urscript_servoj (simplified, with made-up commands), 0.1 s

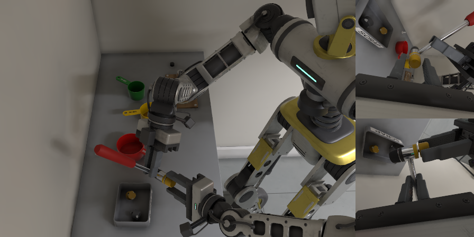R joints 53 9 -34 94 39 -96 32, 552 -24 217, 44 36 -82, -29 92 26, 11. L joints 92 40 -120 95 37 21 120, 510 11 178, 29 -92 -26, -17 -32 93, 37. Torso joints 403. Base. Camera 749 478 991, -33 -59 -73, -88 48 0
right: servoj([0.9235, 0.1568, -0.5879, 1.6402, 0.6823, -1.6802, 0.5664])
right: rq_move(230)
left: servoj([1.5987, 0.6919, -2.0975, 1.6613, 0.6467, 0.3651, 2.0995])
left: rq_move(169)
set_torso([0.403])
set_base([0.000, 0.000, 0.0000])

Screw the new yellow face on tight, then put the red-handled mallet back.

right: servoj([0.9239, 0.1573, -0.5870, 1.6427, 0.6829, -1.6815, 0.5674])
right: rq_move(255)
left: servoj([1.6052, 0.6887, -2.1062, 1.6600, 0.6593, 0.3701, 2.1299])
